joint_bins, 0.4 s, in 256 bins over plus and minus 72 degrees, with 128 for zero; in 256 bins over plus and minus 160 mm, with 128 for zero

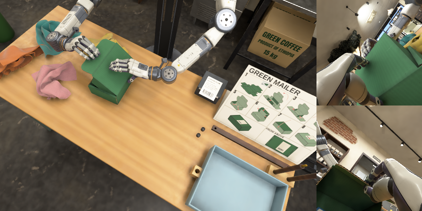R joints 13 31 7 66 136 -88 -97, 522 -301 168, 36 87 -33, 10 32 94, 0, tips 16 37 123, 21 50 125, 6 51 125, -13 50 122, -28 49 109. L joints 59 3 -86 46 -12 49 53, 565 -189 107, 10 -76 -64, 22 65 -73, 96, tips 15 10 123, 21 -104 125, 4 -104 125, -13 -104 122, -28 -103 103. Torso joints 754. Base. Camera 1080 -24 884, -43 2 -90, -10 99 7

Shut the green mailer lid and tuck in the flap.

126 134 126 132 120 131 130 0 128 128 128 128 128 128 128 128 128 128 128 128 128 128 128 136 129 117 137 121 114 138 254 128 127 128 128 128 128 128 128 128 128 128 128 128 128 128 128 128 128 128
